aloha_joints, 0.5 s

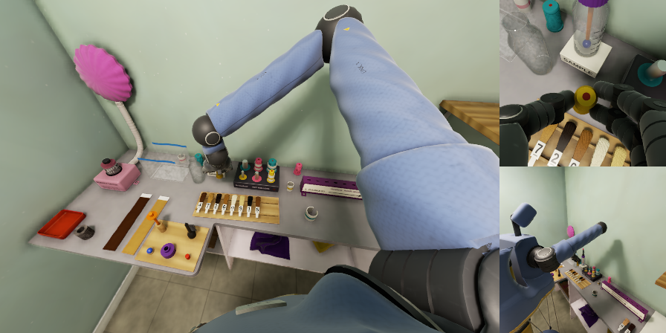R joints 109 23 -121 126 -69 -33 -78, 724 -70 182, 58 -2 -82, -3 -100 1, 18, tips 0 -20 176, 15 21 178, -15 19 178. Torso joints 817. Head -19 44. Camera 135 -31 756, 68 -23 -70, -33 -95 0
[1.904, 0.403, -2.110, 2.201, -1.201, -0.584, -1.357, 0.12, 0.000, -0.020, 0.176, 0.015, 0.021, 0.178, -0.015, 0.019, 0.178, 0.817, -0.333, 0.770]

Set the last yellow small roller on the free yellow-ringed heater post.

[1.925, 0.645, -2.123, 2.237, -1.157, -0.592, -1.573, 0.02, 0.000, -0.012, 0.174, 0.015, 0.013, 0.175, -0.015, 0.015, 0.176, 0.815, -0.332, 0.770]
